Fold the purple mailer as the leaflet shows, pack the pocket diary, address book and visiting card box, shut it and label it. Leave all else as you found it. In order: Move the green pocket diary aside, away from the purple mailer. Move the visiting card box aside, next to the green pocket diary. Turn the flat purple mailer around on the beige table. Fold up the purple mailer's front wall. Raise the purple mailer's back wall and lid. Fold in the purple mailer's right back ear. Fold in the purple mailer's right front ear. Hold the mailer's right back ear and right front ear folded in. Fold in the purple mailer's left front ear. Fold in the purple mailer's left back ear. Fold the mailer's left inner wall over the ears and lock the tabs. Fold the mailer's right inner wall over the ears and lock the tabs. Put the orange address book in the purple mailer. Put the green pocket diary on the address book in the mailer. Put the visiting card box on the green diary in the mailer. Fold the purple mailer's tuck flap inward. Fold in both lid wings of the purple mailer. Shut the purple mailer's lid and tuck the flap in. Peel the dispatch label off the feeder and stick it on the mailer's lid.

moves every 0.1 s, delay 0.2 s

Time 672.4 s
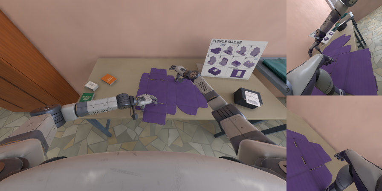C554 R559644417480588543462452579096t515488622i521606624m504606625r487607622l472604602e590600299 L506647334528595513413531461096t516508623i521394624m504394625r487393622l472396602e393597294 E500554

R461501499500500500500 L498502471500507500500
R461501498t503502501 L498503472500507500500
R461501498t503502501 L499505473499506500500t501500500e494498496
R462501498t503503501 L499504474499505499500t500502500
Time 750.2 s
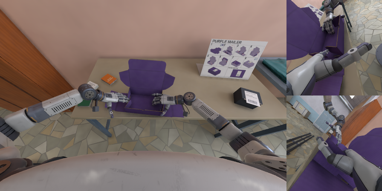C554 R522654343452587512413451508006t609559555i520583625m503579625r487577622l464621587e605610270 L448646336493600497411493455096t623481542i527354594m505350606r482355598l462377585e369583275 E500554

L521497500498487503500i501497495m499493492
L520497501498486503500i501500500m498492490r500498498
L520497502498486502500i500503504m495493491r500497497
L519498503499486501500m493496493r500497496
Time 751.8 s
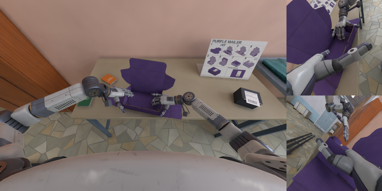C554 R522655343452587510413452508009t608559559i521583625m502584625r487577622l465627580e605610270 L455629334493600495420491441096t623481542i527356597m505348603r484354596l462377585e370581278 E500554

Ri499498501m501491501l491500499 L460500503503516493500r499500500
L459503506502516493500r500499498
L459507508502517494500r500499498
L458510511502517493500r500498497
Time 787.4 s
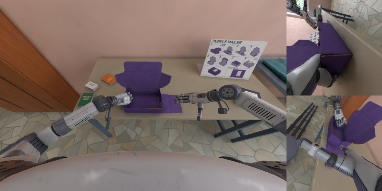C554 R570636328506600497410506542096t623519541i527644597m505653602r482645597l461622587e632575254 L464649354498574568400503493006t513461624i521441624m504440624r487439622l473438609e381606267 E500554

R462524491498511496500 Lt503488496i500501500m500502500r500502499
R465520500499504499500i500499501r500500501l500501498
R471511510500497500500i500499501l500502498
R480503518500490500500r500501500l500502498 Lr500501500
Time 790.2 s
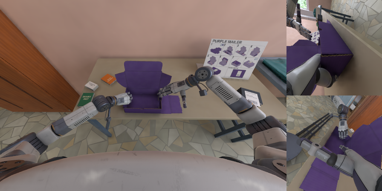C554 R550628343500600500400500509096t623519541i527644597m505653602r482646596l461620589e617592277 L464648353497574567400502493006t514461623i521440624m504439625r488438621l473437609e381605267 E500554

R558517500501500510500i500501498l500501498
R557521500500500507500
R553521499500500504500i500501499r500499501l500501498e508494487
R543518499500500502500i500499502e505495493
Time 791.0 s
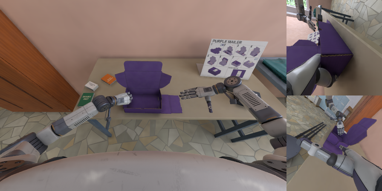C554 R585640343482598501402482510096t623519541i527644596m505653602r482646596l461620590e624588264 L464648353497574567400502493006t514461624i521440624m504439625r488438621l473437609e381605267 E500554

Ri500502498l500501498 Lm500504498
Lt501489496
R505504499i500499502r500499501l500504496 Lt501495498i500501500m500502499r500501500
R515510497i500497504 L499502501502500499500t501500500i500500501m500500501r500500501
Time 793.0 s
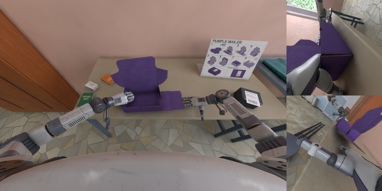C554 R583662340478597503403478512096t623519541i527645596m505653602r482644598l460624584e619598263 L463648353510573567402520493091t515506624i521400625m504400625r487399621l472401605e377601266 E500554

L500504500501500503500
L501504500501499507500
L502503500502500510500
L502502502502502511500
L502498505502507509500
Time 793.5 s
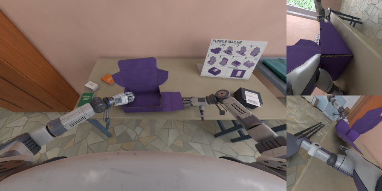C554 R583662340478597503403478512096t623519541i527645595m505653602r482644598l460624584e619598263 L464648353505574567401514492091t515506624i521400625m504400625r487399621l472401605e379604265 E500554

L502493508501510506500
L502491509498509503500
L503491507493506502500
Rm499501500 L503495504488503502500
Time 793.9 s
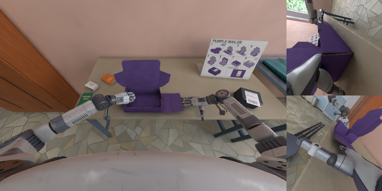C554 R583662340478597503403478512096t623519541i527645595m505653602r482644598l460624584e619598263 L464646355504574567400503502091t515506624i521400625m504400625r487399621l473401605e378600272 E500554

L503498501484501502500
L503500500482499501500
Rm500502497 L502500500481499501500
Rm501503496 L502500500481499502500
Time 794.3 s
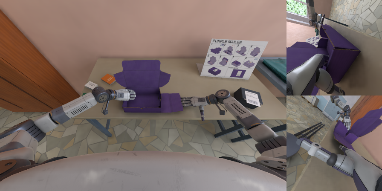C554 R583662340478597503403478512096t623519541i527645595m504654602r482644598l460624584e619598263 L466645356504584554400501505091t515506624i521400625m504400625r487399621l472401605e380597280 E500554

Ri501503497 L502500500481500503500
Ri501504495 L502500498482500503500
Ri501504494m500501498 L502500497482499503500
Ri501502497 L502500495482499503500
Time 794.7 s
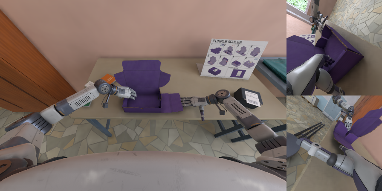C554 R583662340478597503403478512096t623519541i527646594m505655600r482644598l460624584e619598263 L466646355501595531400500504091t515506624i521400625m504400625r487399621l472401605e385595288 E500554

Ri500499501 L502501494483499504500
Ri499496505m500503496 L502503495486500503500
Ri498493508 L502506496490500502500
Ri498490511 L501513498494500501500
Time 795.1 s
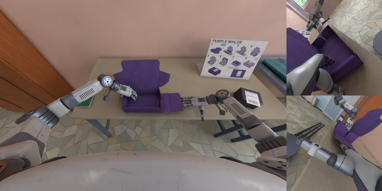C554 R583662340478597503403478512096t623519541i528648591m505653602r482644598l460624584e619598263 L467646352496600508400496503091t515506624i521400625m504400625r487399621l472401605e390594294 E500554

Ri498491510m500502498 L500518499
Ri499495506 L500514500
Ri501503497m500504494
Ri502509490m500504494
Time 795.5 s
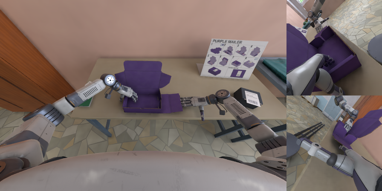C554 R583662341478597503403478512096t623519541i525638603m504656600r482644598l460624584e619598263 L468650352496600501400496504091t515506624i521400625m504401624r487399621l472401605e392596295 E500554

Ri503509490 Lm500498502
Ri501504495m500499500 L498509499
Ri500499501m499496505 Lm500497502
R498497501i499498503m499491510
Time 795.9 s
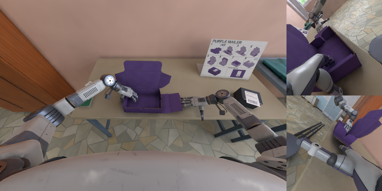C554 R583662341478597503403478512096t623519541i528646594m504659595r482644598l460624584e619598263 L468650352498600501400498504091t515506624i521400625m504401624r487399621l472401605e392596294 E500554

R494489501500500501500m500491511 L499509499499500504500m500497502
R489480502m500493509 Lm500496502
R485473502500500502500i500500499m501497505
R482469502i500502498m501502498r500501499 Lm499495502
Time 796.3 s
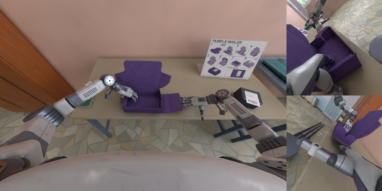C554 R582659341477597503403477512096t623519541i527644596m504649607r482644598l460624584e620597262 L468650352498600501400498503091t515506624i521400625m504401624r487399621l472401605e392596294 E500554

R479467502500500502500i500504494m501505494r500502498
R475468502500499503500i500504495m500505495r500501499
R469472503500499505500i501504494m500505494 Lm499494502
R468479503500500506500i501503495m500505494r500499501 L498510500
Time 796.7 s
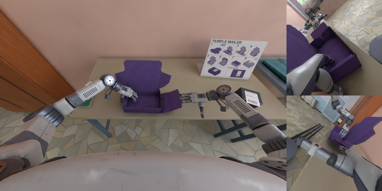C554 R574647341475597503404475512096t623519541i527644596m505649608r482646597l460624584e622594262 L468650352498600501400498503091t515506624i521400625m504401625r487399621l472401605e392596295 E500554

R470487503501500507500i502504494m499505494e497503503
R478493503501500506500i501503496m499504494e497504502 Lm500493501
R488498502i500500499m499504494
Ri499497504m499504494
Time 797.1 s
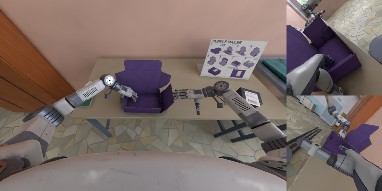C554 R562639342468595504406468511096t623519541i528648591m504653602r482645597l460624584e621595263 L468649352498600501400498504091t515506624i521400625m504401626r487399621l472401605e392596295 E500554

Ri499496506 Lm499493500
Ri499497504m501501498
Rm502499502
Rm502496506
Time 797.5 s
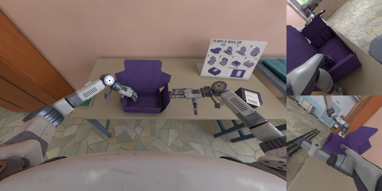C554 R560638342466594504407466511096t623519541i527645595m503656598r482645598l460624584e621595263 L467649352498600501400498504091t515506624i521400625m504400626r487399621l472401605e392596295 E500554

R500501502m503496506 L500510499
R501501503m502494508
hold
Rm499500500 Lm498493501
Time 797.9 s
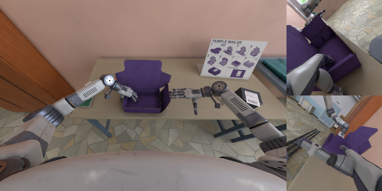C554 R560638342466594504407466511096t623519541i527644597m506652604r482645598l460624584e621595263 L467649352498600501400498503091t515506624i521400625m504400625r487399621l472401605e392596295 E500554

Rm497505494
Rm495505494
Rm494505494
Rm495505494
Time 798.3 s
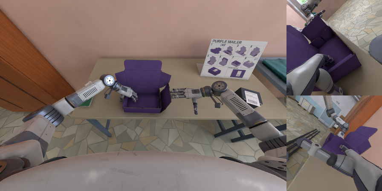C554 R561638342466594504407466511096t623519541i527644597m505650607r482645598l460624584e621595264 L468649352498600501400498504091t515506624i521400625m504400625r487399621l472401605e392596295 E500554

R503502502m499505494 Lm499492500
R508503502499500499500m503505494
R512505501499500497500m508504494
R514505501499500497500m510504494
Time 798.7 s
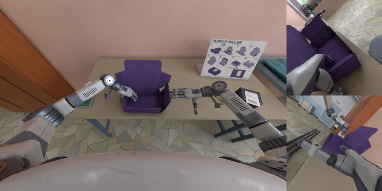C554 R561639342466594504407466511096t623519541i527644596m500654601r482645598l460624584e621595264 L468649352498600501400498504091t515506624i521400625m504400625r487399621l472401605e392596295 E500554

R511505501500500497500m510504494 Lm499492501
R506503501
Rm499504494
Rm491504494
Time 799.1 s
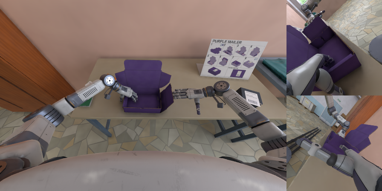C554 R566640342470595504405470512096t623519541i527644596m511657597r482645598l460624584e622594263 L467650352498600501400498504091t515506624i521400625m504400625r487399621l472401605e392596295 E500554

Rm488504494
Rm488503494
R496499502499500501500t491487527i496469523m498460529r505455524l508484516
R485496503500500504500t470479555i494450529m503433534r505450524l512472523
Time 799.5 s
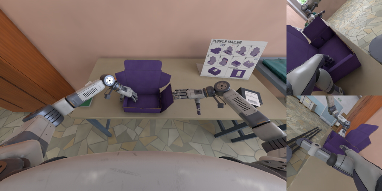C554 R566640342470595504405470511096t623519541i527644596m502661592r482645598l460624584e622594263 L467649352498600501400498504091t515506624i521400625m504400625r487399621l472401605e392596295 E500554

R476492503500499506500t442478567
R473486504500498507500t417490555i498474508r501482502
R475481505500497507500t420501530i500489502m501489500l502492504
R476479506500496507500i500494500r500495500l501497501
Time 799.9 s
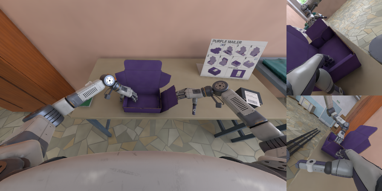C554 R560638342465594504407465511087t582495605i521597625m503597626r487596621l471597606e620596265 L467649352498600501400498504091t515506624i521400625m504400625r487399621l472401605e392596295 E500554

R476480506501495507500t477509502m500496500l501497501 Lm499491501
R474484507501495508500t494504501i500497500
R471491506502496508500t499518501i500490500m500494499
R468499505505498509500t501530498i500483499m500492498
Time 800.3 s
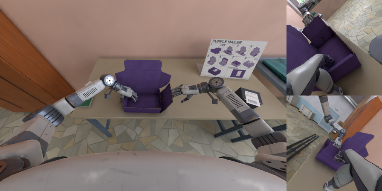C554 R549629344456590502410456505072t516502625i521589625m504589626r487590621l473588609e616599269 L467649352498600501400498504091t515506624i521400625m504400625r487399621l472401605e392596295 E500554

R468504503508499509500t501526497i500487499m500494499l499504499e486515499
R471508502508500510500t500488499i500510500m500506501e486516497 Lm499491500
R474509503508499510500m500510501
R476511503508499509500m500509501
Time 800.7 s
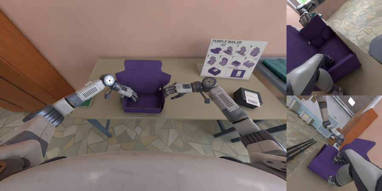C554 R537628345446584508416446499034t516528624i521574625m504581624r487589621l473589609e610605270 L467650352498600501400498504091t515506624i521400625m504400626r487399621l472401605e392596294 E500554

R476511504508499507500i500507500m500506500
R475513506508500502500i500507500m500502500
R476514508508501497500i500507500m500499500
R481513508507501494500m500497500
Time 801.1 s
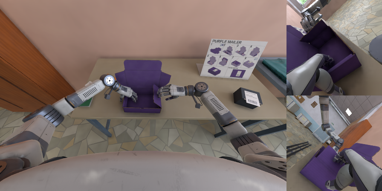C554 R527631347436576516423437491069t515505625i521587625m504592625r487589621l472591609e603612270 L467650352498600501400498503091t515506624i521400625m504400625r487399621l472401605e392596295 E500554

R488510506504501495500
R496505504502501497500
Ri500499500
R500502502t500503500i500498500m500499500r500496500l500496501 Lm499491500
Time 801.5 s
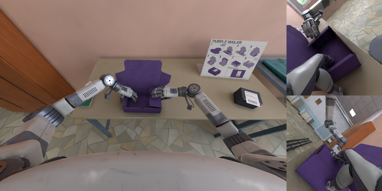C554 R521635349441578522419442487071t515504625i521593625m504589625r487589621l472591609e601613271 L467650352498600501400498503092t515506624i521400625m504400625r487399621l472401605e392596295 E500554

Rt500508500i500495501m500498500r501500500l501500500
R500503502499500499500t500507500r500496500l500497500
R499505503498502493500m500498500r500497500l500497500
R498509505498504486500t500506500i500495500m500498500r500496500
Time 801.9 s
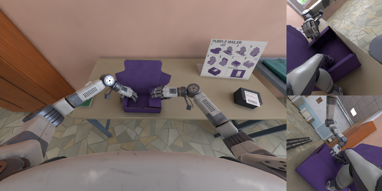C554 R521636349442578523419443487069t515506625i521592626m504588625r488588621l473590609e601613271 L467650352498600501400498503092t515506624i521400625m504400625r487399621l472401605e392596295 E500554

R498512506497505482500
R498514506496505481500t500505500i500495500m500498500r500498500l500498500
R499513506495504481500t500505500i500495500m500497500r500497500l500497500
R500513506495504481500t500505500i500495500m500497500r500497500l500497500
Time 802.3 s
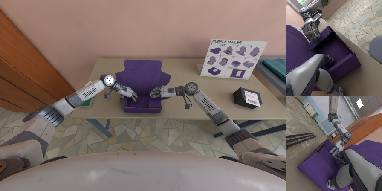C554 R521639350458588522409458493062t515510625i521589626m504586625r488584621l473586609e603609276 L467650352498600501400498503092t515506624i521400625m504399625r487399621l472401605e392596295 E500554

R500513505496504483500i500495500m500496500r500496500l500497500
R500512504496503485500t500504500i500494500m500496500r500496500l500497500
R500510504496502488500t500504500m500496500r500496500l500497500
R500510504496502488500t500505499i500495499m500496499r500496500l500496500 Lm499492500
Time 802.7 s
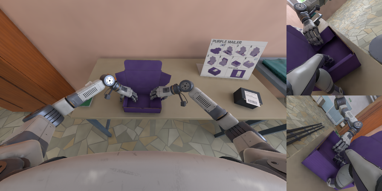C554 R521644351481596519402481500053t515515625i521584626m504582625r488580621l473582609e602606282 L467650352498600501400498503092t515506624i521400625m504399625r487399621l472401605e392596295 E500554

R500511504495502487500t500505499i500495500m500495500r500496500l500496500
R501511504495502486500i500495500r500496500l500496500
R503509504496501490500t500504499i500496500m500496500r500497500l500497500
R504505504498501496500t500504500i500496500m500496500r500497500l500497500
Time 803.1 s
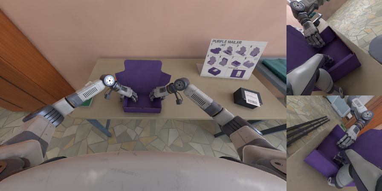C554 R522647352499599513400498503044t515520624i521579625m504578625r488575621l472577609e599604288 L467650352498600501400498503092t515506624i521400625m504399625r487399621l472401605e392596295 E500554

R506502504499500502500t500504500i500496500m500496500r500497500l500497500 Lm499492501
R507502503500500504500m500496500r500497500
R507501503501499505500t500505499i500495499m500495499r500496500l500497500
R505501503502499505500t500506499i500495499m500495499r500499500l500497500 Lm499495501
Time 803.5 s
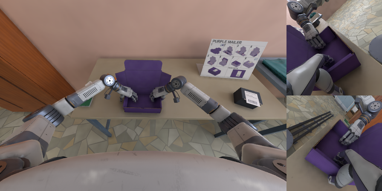C554 R523649353503599510400502504036t515524624i521575625m504574625r488572622l472573609e599604288 L468650352498600501400498503092t515506624i521400625m504398625r487399621l472401605e392596295 E500554

R504501503501500504500t500507499i500495499m500495499r500498500
R503501501t500507499i500495500l500498500 Lm500497501
R502501501501500501500t500507498i499495499m500495499l500498500 Lm500498501
Rt500508498i499494499m500494499r500498499l500498500 Lm500499501
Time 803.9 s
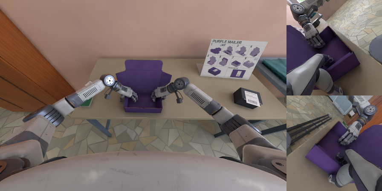C554 R525649353497599512400497503028t516528623i521571625m504571625r488570622l472570609e600604286 L468650352498600501400498503093t515506624i521400625m503396625r487399621l472401605e392596295 E500554

Rt500509498i500493499r500497499l500498500
Rt500510498i500493499m500494499 Lm500500501
Rt500512497i500492499m500493499r500499500 Lm500500502
R501501501501500500500t501514496i500491498m500493498r500499500l500498500 Lm500501502
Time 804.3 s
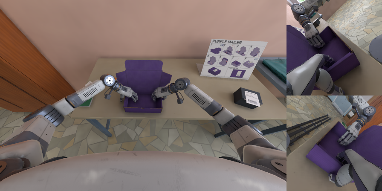C554 R525649353497599513400496503025t516529623i521570625m504570625r488569621l472568609e600604286 L468650352498600501400498503093t515506624i521400625m504397625r487399621l472401605e392596294 E500554

Rt501515496i500491498m500493498
Rt501516495i499490498m500492498r500498500 Lm500502502
R501501502t501517495i499489498l501499500
Rt501518494i499488497m501491497
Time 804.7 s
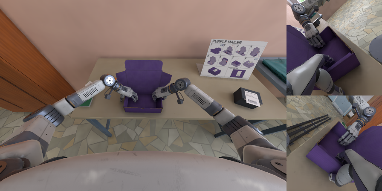C554 R525649353496599514400496503024t516530623i521569625m504569626r488568621l472566609e601604285 L468650352498600501400498503093t515506624i521400625m504397625r487399621l472401605e392596295 E500554

Rt501520494m501490497r500497499l500499500 Lm501503501
Rt501517495i500489498m500492498r500498499l500499500
Rt500506498i500496499m500497499r500499500
Rt500499500i500501500m500501500r500501500l500502500 Lm501504502
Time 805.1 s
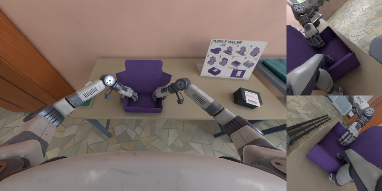C554 R525649353496599514400496503023t516531623i521568625m504568626r487567621l472565609e601604285 L468650352498600501400498503092t515506624i521400625m504398625r487399621l472401605e392596295 E500554

Rt500497500i500503500m500503500r500504500l500504500
hold
Lm501505502
Rt500499500
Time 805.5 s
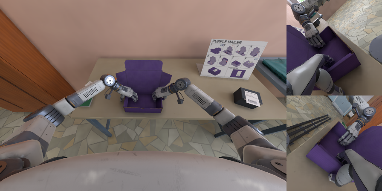C554 R525649353496599514400496503029t516528624i521572626m504571626r487570621l472568609e601604285 L468650352498600501400498503092t515506624i521400625m504398625r487399621l472401605e392596295 E500554

hold
Lm500505502
R500501500498500498500i499500500 Lm500506502
R500502499497500496500
R500502499497501495500
R500502499497501495500 Lm501506502
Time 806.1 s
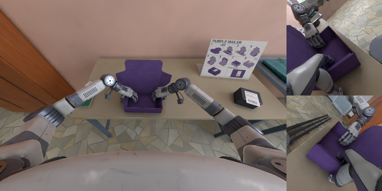C554 R525649353498599513400498503030t516527624i521573626m504572626r487571621l472568609e600604286 L468650352498600501400498503092t515506624i521400625m504398625r487399621l472401605e392596295 E500554

R500501499496500495500i500499499m499499499
R500502499496500494500 Lm501507502
R500502499496500494500i501498499
R500502499497500495500
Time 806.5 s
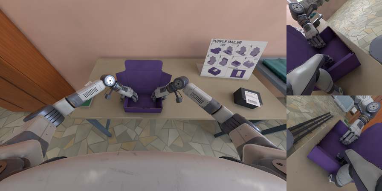C554 R525649352505600509400504503031t516527624i520573625m503573626r487571621l472568609e599603289 L468650352498600501400498503092t515506624i521400625m504398625r487399621l472401605e392596295 E500554

R501502499498500497500m501498500
Ri500497500r500499500 Lm501508502
Rm501497500
hold
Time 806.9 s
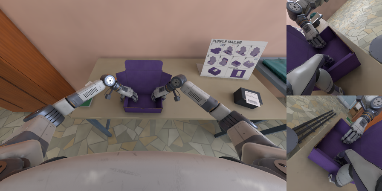C554 R525649351510599506401510503031t516527624i521573625m503573626r487572621l472568609e598602291 L468650352498600501400498503092t515506624i521400625m504398625r487399621l472401605e392596294 E500554

Ri500497500
Rt499502501i501500500m501498499r501500500l500495500 Lm500508502
Ri500501500m501499499 Lm500509502
Rl500495500
Rt500504500m500499500l501500500
Rt500504500m500499500r499500500l501500500
